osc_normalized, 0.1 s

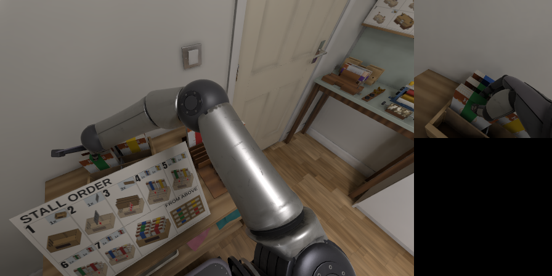R 594 134 182, 5 39 -92, 99 -12 0, 7, tips 13 25 104, 13 52 105, 5 38 53, -9 36 47. Base. Head -29 49. Camera 120 -38 649, 58 -32 -75, -48 -88 0

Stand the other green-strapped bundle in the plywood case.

[0.001, 0.004, -0.004, 0.000, 0.000, 0.000, 1.00, 0.000, 0.000, 0.000, 0.000, 0.000, 0.000, 0.000, 0.000, 0.000, 0.000, 0.000, 0.000, 0.000, 0.000, 0.000, 0.000, 0.000]
